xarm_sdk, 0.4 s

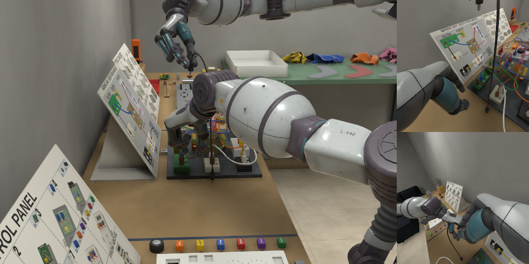R 628 -105 340, -45 54 -71, 77 64 0, 0, tips 22 45 153, 24 73 156, 9 55 82. L 625 2 123, -17 -29 -94, -87 50 0, 11, tips 22 -36 153, 24 -80 155, 9 -54 93. Base. Camera 658 1147 582, -4 -94 -34, -100 5 0
right.set_servo_cartesian([628.3, -104.7, 339.8, -179.6, -45.0, 129.3])
right.set_gripper_position(0)
right.move_thumb(22.0, 44.6, 152.8)
right.move_index(24.2, 73.1, 155.6)
right.move_middle(8.9, 54.6, 81.8)
left.set_servo_cartesian([625.1, 1.8, 123.2, 179.9, -19.5, -120.0])
left.set_gripper_position(77)
left.move_thumb(21.6, -36.0, 153.2)
left.move_index(23.5, -80.1, 154.9)
left.move_middle(8.7, -54.3, 92.8)
base.move(0.0, 0.0, 0.0)

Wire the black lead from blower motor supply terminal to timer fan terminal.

right.set_servo_cartesian([626.9, -111.6, 338.8, -179.5, -45.1, 129.4])
right.move_thumb(22.7, 48.9, 151.6)
right.move_index(24.8, 67.3, 153.5)
right.move_middle(8.9, 54.5, 81.9)
left.set_servo_cartesian([624.2, 1.0, 117.3, 180.0, -19.5, -120.0])
left.set_gripper_position(78)
left.move_thumb(21.7, -35.4, 153.2)
left.move_index(23.4, -80.4, 154.9)
left.move_middle(8.7, -54.5, 92.0)
base.move(0.0, 0.1, 0.0)
